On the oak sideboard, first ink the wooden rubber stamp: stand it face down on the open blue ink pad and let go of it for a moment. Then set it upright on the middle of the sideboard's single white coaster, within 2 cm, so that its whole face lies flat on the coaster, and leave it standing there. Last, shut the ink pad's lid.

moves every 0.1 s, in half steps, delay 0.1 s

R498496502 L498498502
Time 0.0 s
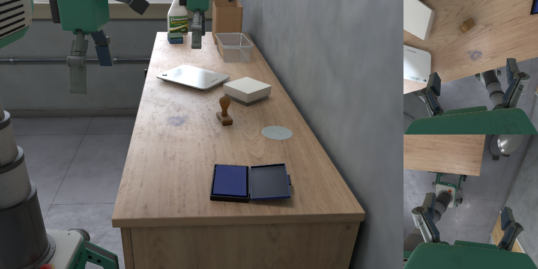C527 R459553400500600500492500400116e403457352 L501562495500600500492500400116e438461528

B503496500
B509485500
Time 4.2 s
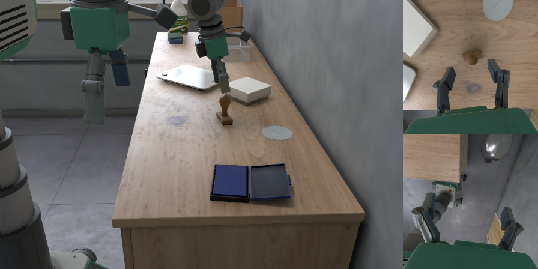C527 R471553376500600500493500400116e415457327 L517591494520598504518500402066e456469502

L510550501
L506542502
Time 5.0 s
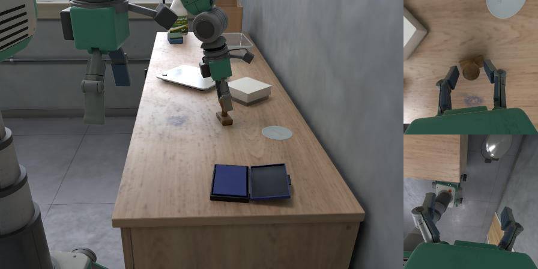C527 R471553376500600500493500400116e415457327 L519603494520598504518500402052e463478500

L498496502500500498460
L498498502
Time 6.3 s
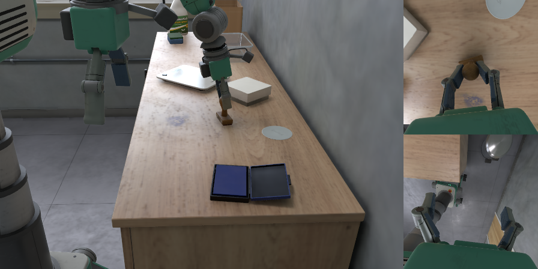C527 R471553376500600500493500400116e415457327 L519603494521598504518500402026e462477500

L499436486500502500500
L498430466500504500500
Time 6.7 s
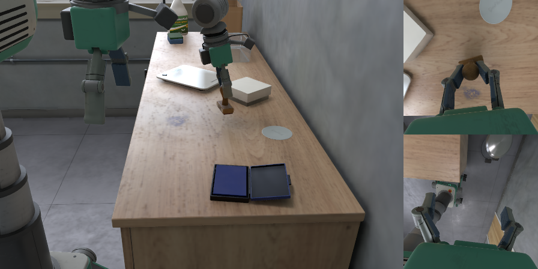C527 R471553376500600500493500400116e415457327 L519592490521598503517500401026e458471499

L498488386500516500500
L500492384498516500500
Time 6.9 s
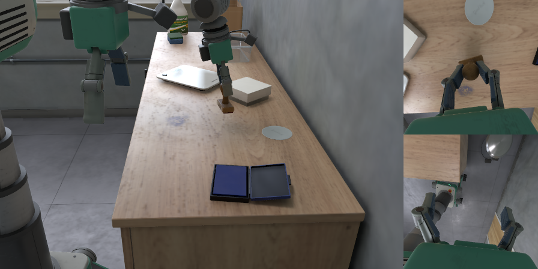C527 R471553376500600500493500400116e415457327 L519589480521598503512500401026e456470494

L498494386498516500500e501528456
L496494388498516500500e508530467
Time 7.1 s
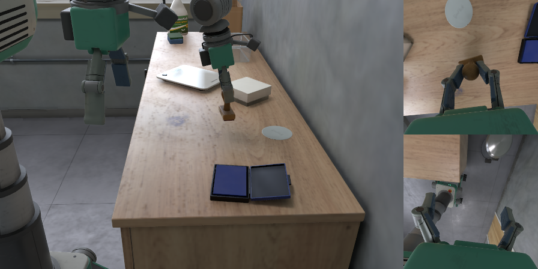C527 R471553376500600500493500400116e415457327 L519588467521598501506500400026e454472488

L496496386498516500500e514536477
L498494386498516500500e521542482
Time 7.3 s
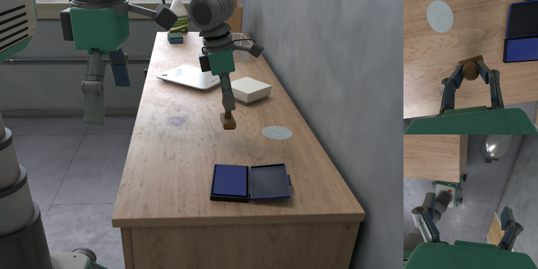C527 R471553375500600500493500400116e415457327 L519588455520598500500500400026e454475484

L498494388500516500500e525550484
L498494388500516498500e527558484
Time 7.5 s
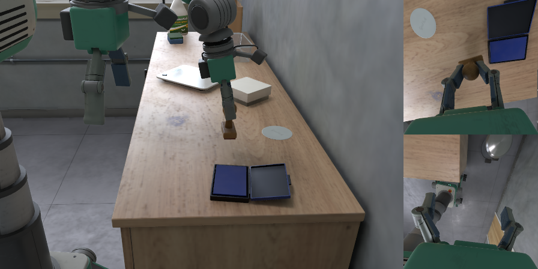C527 R471553376500600500493500400116e415457327 L519588443520598499494500400026e456478482

L497506396498516498500e529570484
L498516412498516498500e529576484
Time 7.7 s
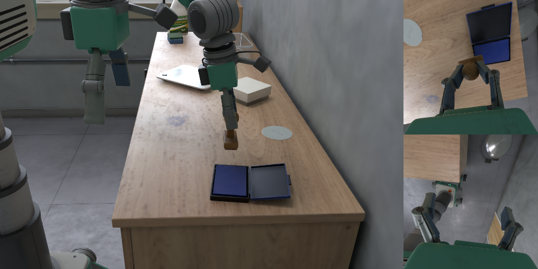C527 R471553376500600500493500400116e415457327 L519588430520598498488501401026e459484480

L498528446498512500500e526568492
L498534478498508500500e522554500
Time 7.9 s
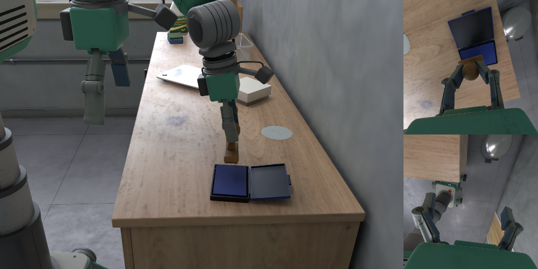C527 R471553376500600500493500400116e415457327 L519590420520598497483500401026e461491478

L498522496e514534501
Le506516502
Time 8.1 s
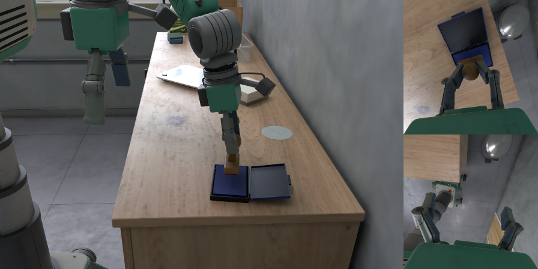C527 R471553376500600500493500400116e415457327 L519594417520598496480500402026e464497478

L496496504
hold
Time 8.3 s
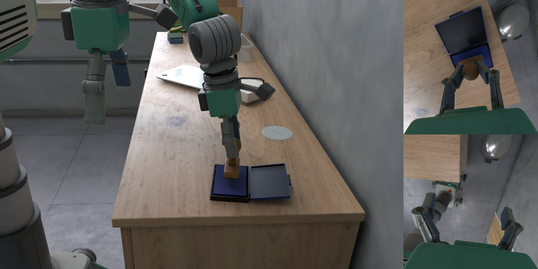C527 R471553376500600500493500400116e415457327 L519595417520598495479500402026e464498478

L498498502
L498506502
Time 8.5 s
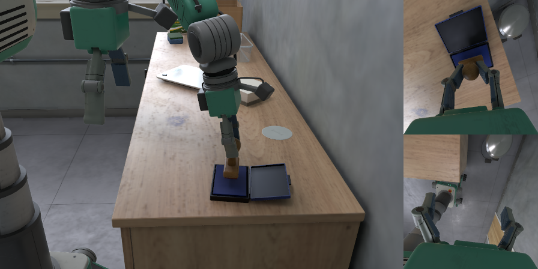C527 R471553376500600500493500400116e415457327 L519595417520598495479499402026e464497479

L498516502e508526499
L498518502e510528503
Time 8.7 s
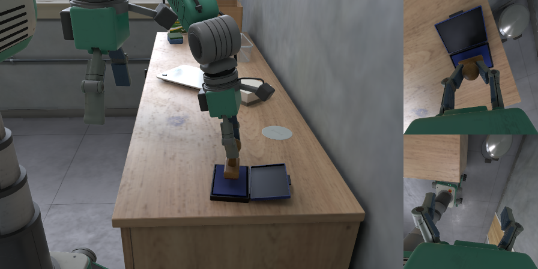C527 R471553376500600500493500400116e415457327 L519595417520598495479500402026e464498478

L500516502e510528503
L500512502e508526503
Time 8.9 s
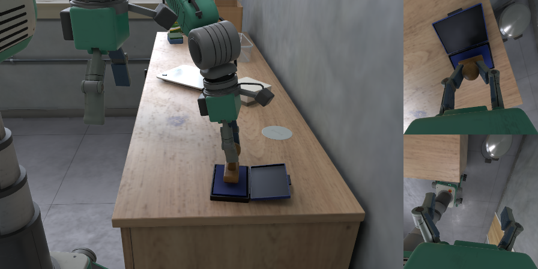C527 R471553376500600500493500400116e415457327 L519598417520598495479500402026e465500479

L496510502500500500532e508524503
L496504502
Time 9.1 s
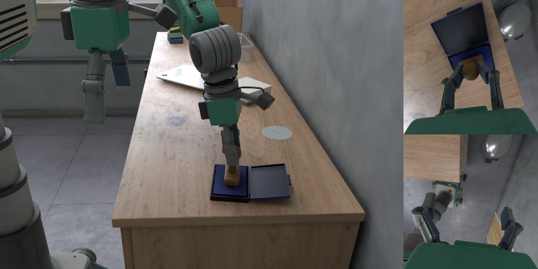C527 R471553376500600500493500400116e415457327 L520600417520598495480500402026e466502479

hold
hold
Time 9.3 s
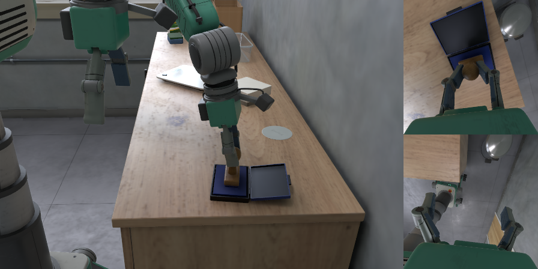C527 R471553376500600500493500400116e415457327 L519600417520598495479500402026e467503480

hold
hold
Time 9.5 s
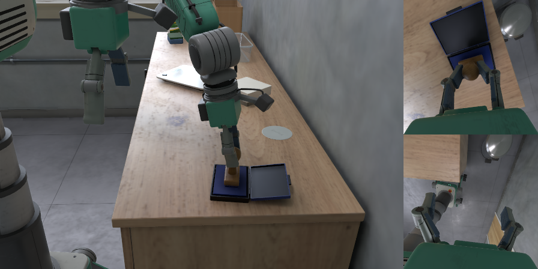C527 R471553376500600500493500400116e415457327 L519600417520598495479500402037e467503480

hold
hold
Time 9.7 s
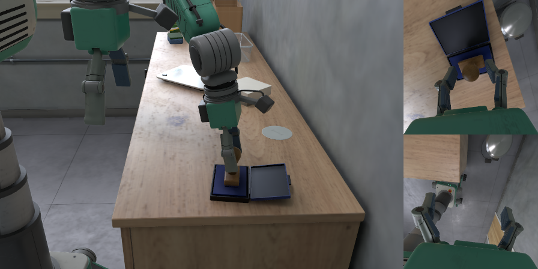C527 R471553376500600500493500400116e415457327 L519601417520598495479500402058e467503480

hold
hold
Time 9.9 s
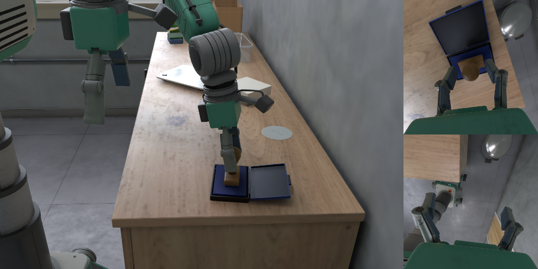C527 R471553376500600500493500400116e415457327 L519600417520598495479500402058e467503480

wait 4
L498496502500500498460
L498496502500500498460
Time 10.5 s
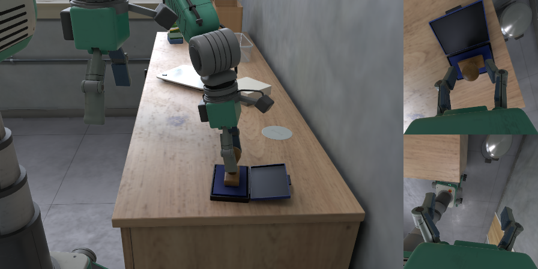C527 R471553376500600500493500400116e415457327 L519600417520598495479500402058e467503480

L496496502500500500460
L496496502500500500460
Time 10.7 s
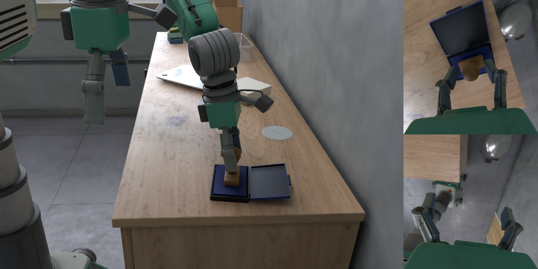C527 R471553376500600500493500400116e415457327 L519600417521598496479500402047e466503480

L498496502500500500464
hold
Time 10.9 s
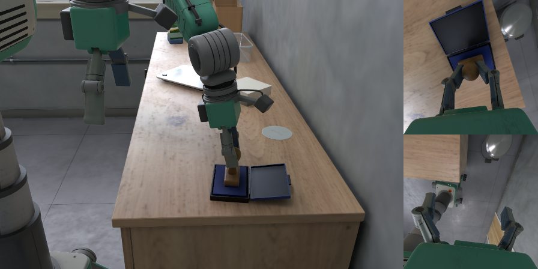C527 R471553376500600500493500400116e415457327 L519600417520598496479500402025e466503480

R504500504502500500460 L498488504
R519508509506502500460 L498470504
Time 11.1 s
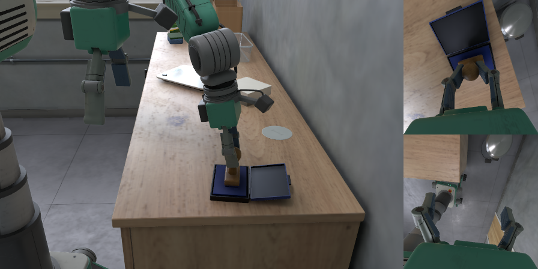C527 R471553376500600500493500400116e415457327 L519600417520598496479500402025e466503480

R539518513512504497460 L507452520
R559530518520504497500 L523444544500498500500
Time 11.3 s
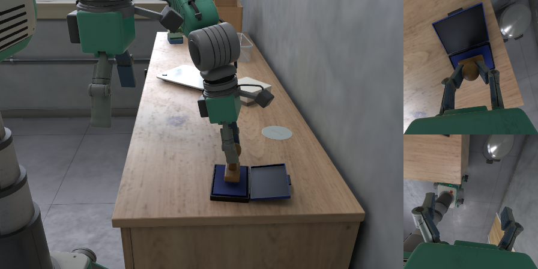C527 R474555377500600503492503400111e417458327 L519597417520598496479500402025e466501480

R576538521524504494460 L539456571498496500500
R588542524528506494460e561570478 L551478591498494502500e523496565
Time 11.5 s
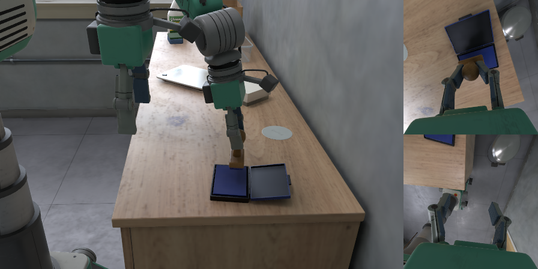C527 R481559378501599511490511401076e421462327 L523591423521598496480500402025e466497484

R590544526530506494460e563580478 L555494602500494500500e525510566
R590546526529506492460e561584482 L556498604502494500500e523514565
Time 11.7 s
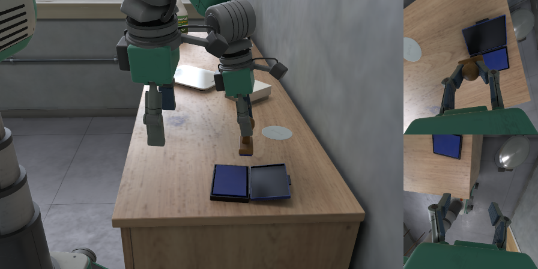C527 R491564381503598521488521403073e428468325 L529590433520598495482499402025e468495491

R590544524529506492468e557586488 L555496602500494500500
R590544524529506492500e556590492 L555494602500494500500
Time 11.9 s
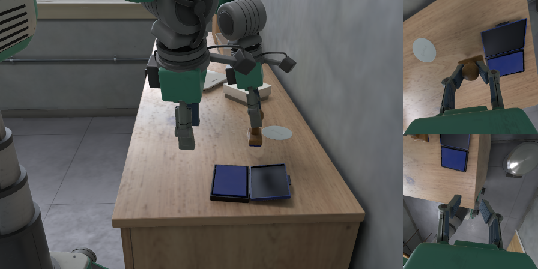C527 R501569383506595531487532406033e434476323 L535590444520598496484500401025e471496498

R590544524530506494500e554596496 L555498602500494500500
R592544525530506494500e554602504 L557496602502494498500
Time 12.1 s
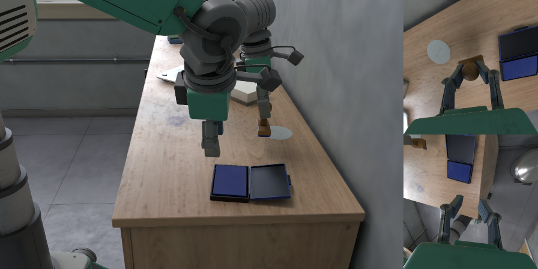C527 R511574386508591541486541410033e439485322 L541590454520598496486499401025e473497505

R592544525529508492500e551602512 L553506596500494500500
R590544526529508492500e547608519 L546518587500494500500
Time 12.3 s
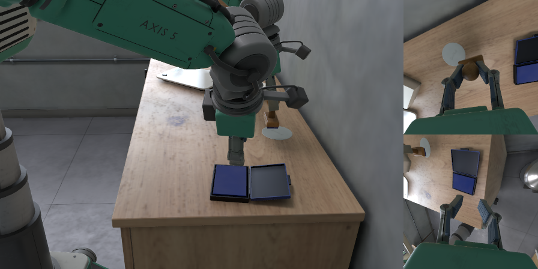C527 R521579388510586550485551415033e445495323 L548590465521598497489500401025e474499511

R590544524529506492500 L533532566500494498500
R590544524530506494500 L517538535502496498500
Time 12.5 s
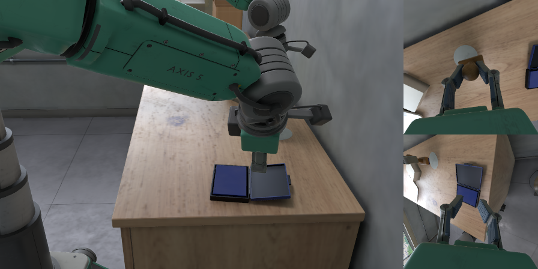C527 R530584390514580558484560422033e450506324 L553593474520598497491499400025e475503516

R580550522530506494500 L503530512
R559560518529508492500
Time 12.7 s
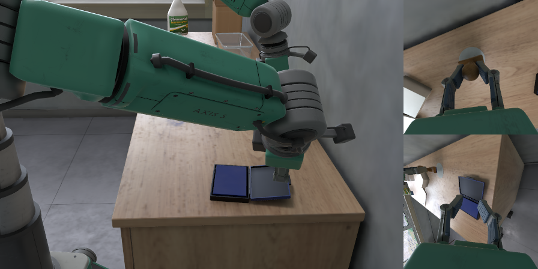C527 R540589393516573566483568429033e454517329 L554598476520598498492500400025e476506517

R533560512524508492500 L496498500
R512548505518506495500
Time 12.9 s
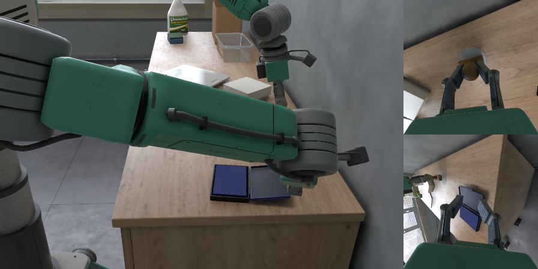C527 R546596394519566573483575436033e457528333 L554599476521598498492500400025e476507516

R500528504512502495500
R496512502
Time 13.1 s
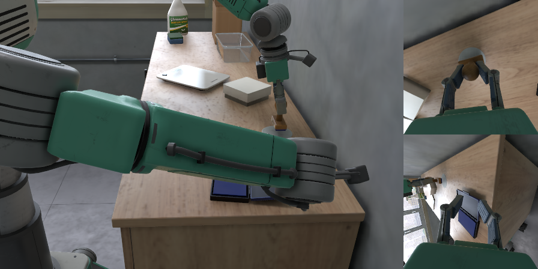C527 R547601394521561576483579441033e458535335 L554599476521598498492500400025e476507516

hold
hold
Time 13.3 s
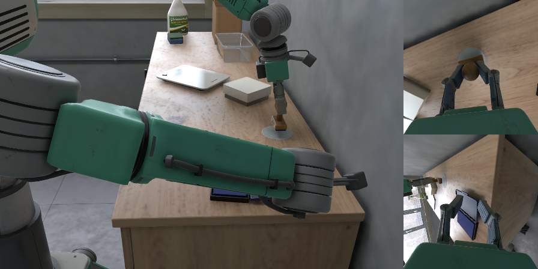C527 R547602394522560577484580442033e457538335 L554599476521598498492500400025e476507516

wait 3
R494492502
R494490504
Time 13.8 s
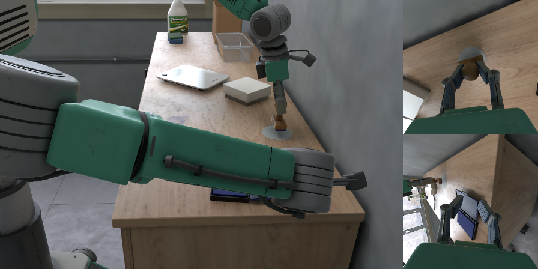C527 R547602394522560577484580442033e457538335 L554599476521598498492500400025e476507516

hold
hold
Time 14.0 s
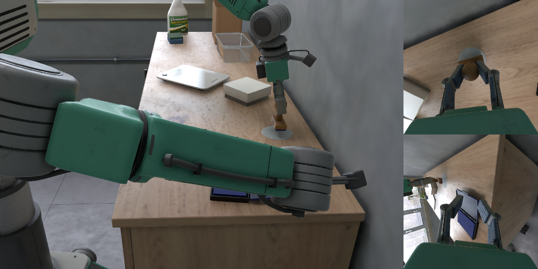C527 R547602395522560577484580442033e457537335 L554599476521598498492500400025e476507516

L496498502
L496510502
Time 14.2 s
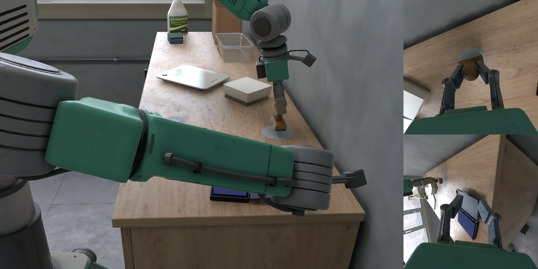C527 R547602395522560577484580442033e457537335 L554599476521598498492500400025e476507516

L496520502
L496522502
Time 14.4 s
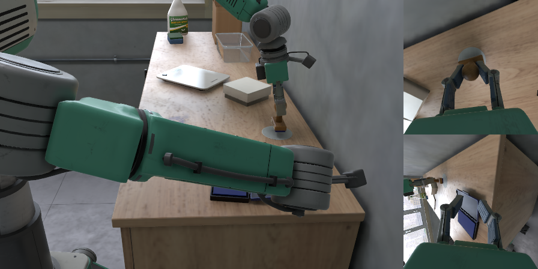C527 R547602395522560577484580442033e457537335 L554600476521598498492500400025e476508516

L498514502498500500540
L496506502498500500540
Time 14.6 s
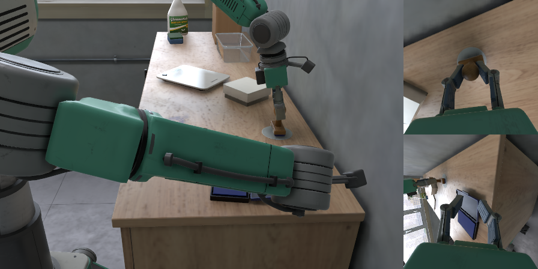C527 R547602395522560577484580442033e457537335 L554603476521598498492500400025e477510516

L496500502500500500540
L496498502500500500540
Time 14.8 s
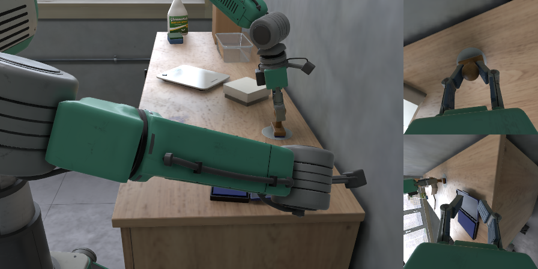C527 R547602395522560577484580442033e457537335 L554603476521598498492499400024e477511516

L496498502500500500540
L496498502500500500532
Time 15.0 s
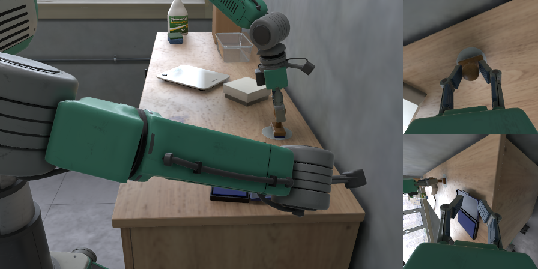C527 R547602395522560577484580442033e457537335 L554604476520598498492499400045e477511516

hold
hold
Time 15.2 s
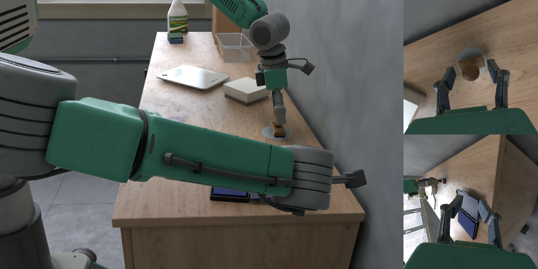C527 R547602395522560577484580442033e457537335 L554604476520598498492500400065e477511516

hold
hold
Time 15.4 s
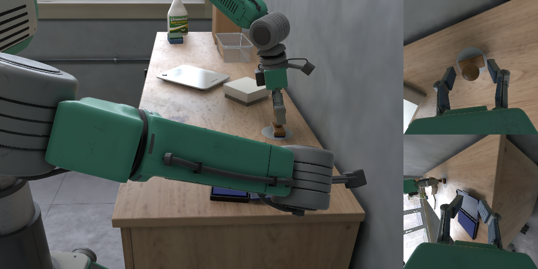C527 R547602395522560577484580442033e457537335 L554604476520598498492500400066e477511516

hold
hold
L494478502
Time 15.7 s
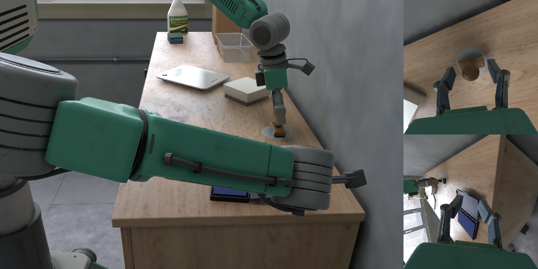C527 R547602395522560577484580442033e457537335 L554604476520598498492500400066e477511516

L490458503
L484434501
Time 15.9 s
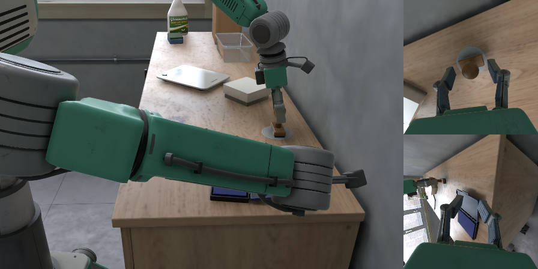C527 R547602395522560577484580442033e457537335 L553601476520598498492500400066e477510516

L473424494496498500460
L455442465486494501460
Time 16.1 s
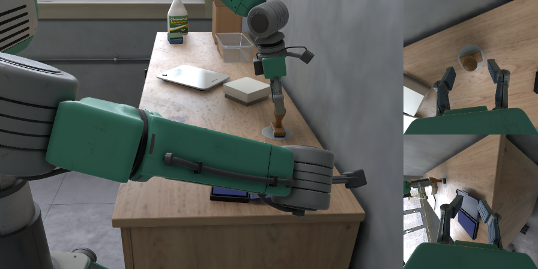C527 R547602395522560577484580442033e457537335 L552594476521598498492499400066e475504517

L437472434476490502460e491470513
L428496417470486502460e494482506
